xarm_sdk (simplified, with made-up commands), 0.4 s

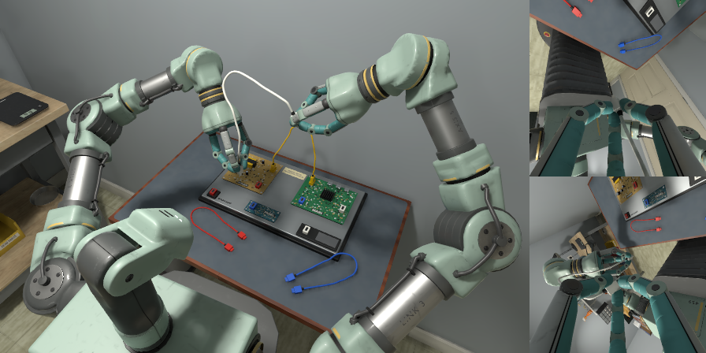R 469 -67 1330, 1 74 -68, -87 -33 -37, 13, tips 0 -17 146, 9 5 145, -14 8 146. L 433 64 1188, -36 -53 -77, 87 -50 -6, 6, tips 0 11 148, 7 -9 146, -6 -9 145. Base. Camera -90 -226 1744, 65 28 -71, 40 -92 1
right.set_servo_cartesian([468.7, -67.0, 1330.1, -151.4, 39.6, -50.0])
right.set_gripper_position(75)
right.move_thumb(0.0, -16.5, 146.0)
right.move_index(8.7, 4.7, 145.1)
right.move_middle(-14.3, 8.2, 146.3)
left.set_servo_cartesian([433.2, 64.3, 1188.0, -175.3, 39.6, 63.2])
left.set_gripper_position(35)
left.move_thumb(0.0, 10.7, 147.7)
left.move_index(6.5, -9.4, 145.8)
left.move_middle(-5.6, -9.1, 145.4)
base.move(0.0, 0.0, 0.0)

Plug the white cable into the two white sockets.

right.set_servo_cartesian([464.7, -61.1, 1231.2, -148.2, 42.6, -47.7])
right.set_gripper_position(2)
right.move_thumb(-1.0, -5.5, 140.3)
right.move_index(7.1, 4.1, 144.4)
right.move_middle(-4.1, -4.4, 138.4)
left.set_servo_cartesian([447.7, 74.7, 1276.4, -175.4, 30.2, 76.2])
left.set_gripper_position(176)
left.move_thumb(0.0, -27.5, 116.1)
left.move_index(-6.5, 18.9, 128.5)
left.move_middle(8.0, 19.1, 127.3)
base.move(-0.1, 0.0, 0.0)
